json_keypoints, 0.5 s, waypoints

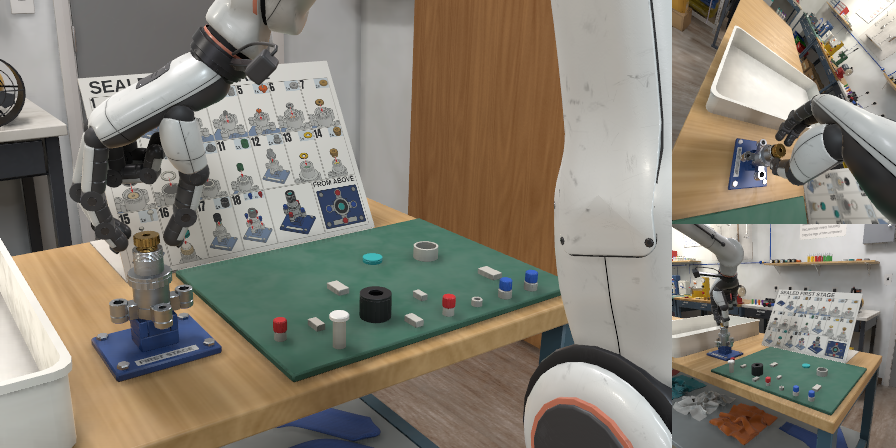R 622 50 145, 13 -2 -99, 50 87 5, 35, tips 21 38 176, 34 94 178, 9 95 178, -14 58 94, -31 55 84. Base. Camera -97 340 406, 75 -57 -32, -61 -79 0
{"arm": {"points": [606.8, 52.6, 264.0, 608.4, 26.5, 143.8, 635.8, 73.9, 146.3], "thumb": [21.5, 38.3, 176.4], "index": [33.9, 94.3, 178.1], "middle": [9.2, 94.5, 178.3], "ring": [-13.9, 57.5, 93.6], "little": [-30.6, 55.4, 84.2]}, "base": [0.0, 0.0, 0.000]}

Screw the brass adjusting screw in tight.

{"arm": {"points": [610.7, 39.7, 262.3, 627.9, 27.3, 142.3, 619.7, 69.4, 144.5], "thumb": [21.5, 43.3, 176.4], "index": [34.0, 86.7, 178.2], "middle": [9.2, 86.7, 178.3], "ring": [-13.9, 57.6, 93.9], "little": [-29.8, 55.5, 84.0]}, "base": [-0.1, -0.2, 0.000]}
